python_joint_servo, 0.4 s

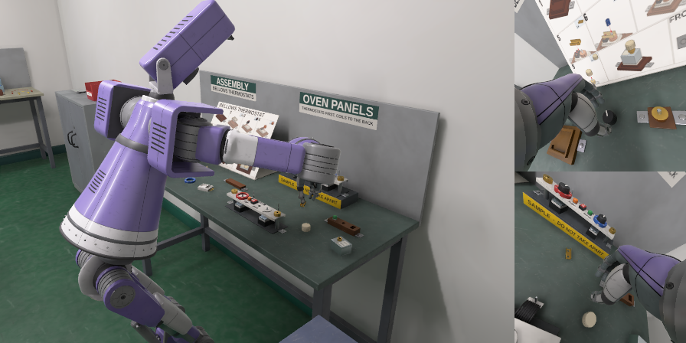R joints 102 51 -98 113 39 -65 76, 522 -163 894, 0 -1 -100, 100 1 0, 30, tips 15 24 124, 23 69 126, 7 69 125, -10 40 66. L joints 99 78 -104 79 58 -32 56, 496 559 846, 0 0 -100, -86 -50 0, 45, tips 15 -15 124, 24 -76 126, 6 -75 125, -10 -40 66. Torso joints 446. Base. Camera -408 -996 1493, 60 71 -37, 77 -64 0
right.servo_j([1.777, 0.891, -1.709, 1.978, 0.673, -1.131, 1.334])
right.gripper.move(0.030)
right.move_thumb(0.015, 0.024, 0.124)
right.move_index(0.023, 0.069, 0.126)
right.move_middle(0.007, 0.069, 0.125)
right.move_ring(-0.010, 0.040, 0.066)
left.servo_j([1.720, 1.367, -1.811, 1.380, 1.012, -0.567, 0.970])
left.gripper.move(0.045)
left.move_thumb(0.015, -0.015, 0.124)
left.move_index(0.024, -0.076, 0.126)
left.move_middle(0.006, -0.075, 0.125)
left.move_ring(-0.010, -0.040, 0.066)
torso.move(0.446)
base.move(0.000, 0.000, 0.000)

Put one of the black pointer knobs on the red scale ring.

right.servo_j([1.790, 0.936, -1.725, 1.706, 0.810, -0.884, 1.088])
left.servo_j([1.720, 1.368, -1.811, 1.379, 1.013, -0.567, 0.969])
left.gripper.move(0.033)
left.move_thumb(0.015, -0.022, 0.124)
left.move_index(0.023, -0.071, 0.125)
left.move_middle(0.006, -0.073, 0.125)
left.move_ring(-0.010, -0.040, 0.065)
